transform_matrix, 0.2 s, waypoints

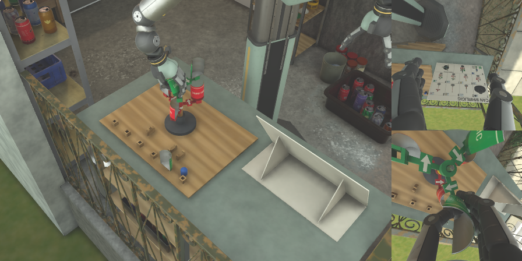R 226 -611 272, 8 35 -93, 46 81 35, 0, tips 0 6 134, 23 8 148, 0 21 152, -23 12 149. L 481 -48 448, 0 0 -100, 93 37 0, 126, tips 0 76 145, 23 -74 147, 0 -74 147, -23 -74 147. Camera 1229 -951 1232, -62 25 -75, 38 92 0
right matrix: -0.882 0.464 0.081 0.226 0.461 0.815 0.352 -0.611 0.097 0.348 -0.933 0.272; gripper: 0.000; thumb: 0.000 0.006 0.134; index: 0.023 0.008 0.148; middle: 0.000 0.021 0.152; ring: -0.023 0.012 0.149
left matrix: -0.375 0.927 -0.001 0.481 0.927 0.375 0.003 -0.048 0.003 0.001 -1.000 0.448; gripper: 0.126; thumb: 0.000 0.076 0.145; index: 0.023 -0.074 0.147; middle: 0.000 -0.074 0.147; ring: -0.023 -0.074 0.147

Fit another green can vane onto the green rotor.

right matrix: -0.892 0.451 -0.038 0.226 0.426 0.866 0.261 -0.607 0.150 0.217 -0.965 0.275; thumb: 0.000 0.003 0.140; index: 0.023 0.002 0.146; middle: 0.000 0.001 0.145; ring: -0.023 0.003 0.145
left matrix: -0.376 0.927 -0.001 0.482 0.927 0.376 0.002 -0.048 0.003 0.000 -1.000 0.448
